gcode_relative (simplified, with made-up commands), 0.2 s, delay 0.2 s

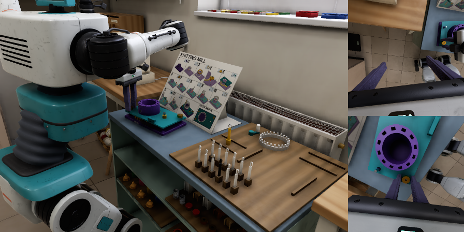R 407 84 777, 0 0 -100, -99 -13 0, 31. L 399 324 1007, 0 0 -100, 0 -100 0, 128. Base. Camera -358 -750 1236, 73 55 -41, 61 -79 1

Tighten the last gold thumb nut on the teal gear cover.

T1 G91 G1 X0.0 Y0.0 Z0.0 A0.0 B0.0 C24.2 S30.8
